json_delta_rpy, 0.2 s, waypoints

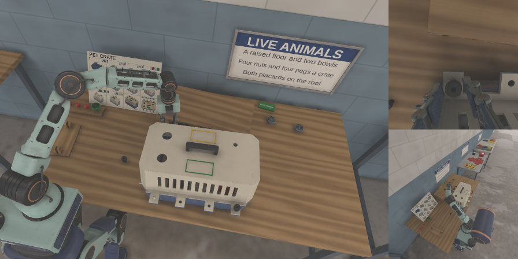R 502 -371 187, -1 0 -100, 33 -95 -1, 36. Base. Camera -222 -567 1192, 58 6 -81, 17 -98 5

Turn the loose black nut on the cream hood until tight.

{"arm": {"position": {"x": 0.0, "y": -1.0, "z": 1.0}, "rotation": {"roll": 0.0, "pitch": 0.0, "yaw": 25.5}}, "base": {"forward": 0.0, "left": -0.1, "turn_left": 0.0}}
